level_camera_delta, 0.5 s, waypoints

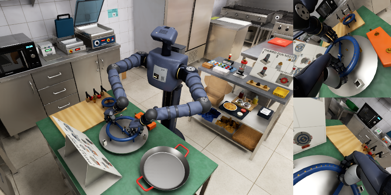R -232 882 921, 0 100 -4, -89 2 46, 15, tips 15 30 124, 21 60 125, 3 59 125, -13 57 122, -27 56 109. L -47 876 825, 0 100 -4, 89 -2 -46, 19, tips 15 -28 124, 22 -62 125, 4 -63 126, -12 -65 121, -27 -60 109. Base. Camera 1819, 1 59 81, 100 -2 0

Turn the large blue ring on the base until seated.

R501505500500500500486t500502499i500499499m500499499r500499499l500500500 L501505501500500500487t500498500i500501500l500500500
